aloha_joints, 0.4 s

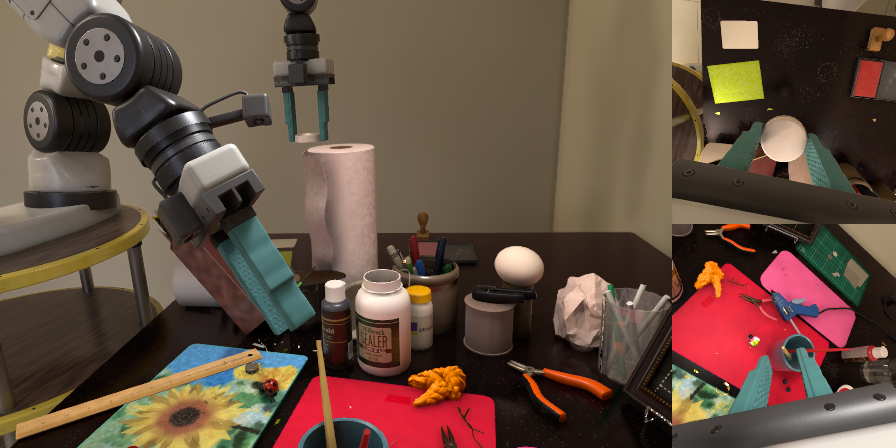R joints 2 36 -4 98 -25 11 -40, 770 -224 188, 57 -4 -82, 67 -56 49, 34. L joints -8 18 -32 102 1 59 73, 532 334 287, 0 0 -100, 99 11 0, 54. Camera 963 -561 376, -38 89 -27, 92 38 -5
[-0.143, 0.311, -0.558, 1.778, 0.025, 1.031, 1.276, 0.49, 0.034, 0.636, -0.074, 1.705, -0.436, 0.197, -0.696, 0.31]

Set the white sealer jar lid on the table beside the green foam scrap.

[0.003, 0.481, -0.500, 1.863, 0.117, 0.780, 1.059, 0.41, 0.032, 0.636, -0.075, 1.707, -0.435, 0.193, -0.694, 0.31]
